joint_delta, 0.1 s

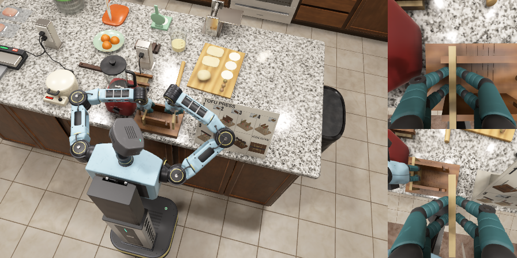R joints 119 44 -77 112 -71 105 -27, 403 -130 279, 25 5 -97, 17 -98 0, 6, tips 18 -11 130, 19 11 130, -19 11 130, -19 -11 130. L joints 97 30 -89 105 -98 89 -15, 487 62 96, 27 0 -96, -1 -100 0, 6, tips 19 11 131, 19 -11 130, -19 -10 130, -19 11 130. Torso joints 685. Base. Camera -426 -376 1576, 49 8 -87, 23 -97 4

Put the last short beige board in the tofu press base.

R500499500499500500500494t500518491i500472483m500470480r500529481 L500500500499501500499494t500501500i500499500m500499500r500501500
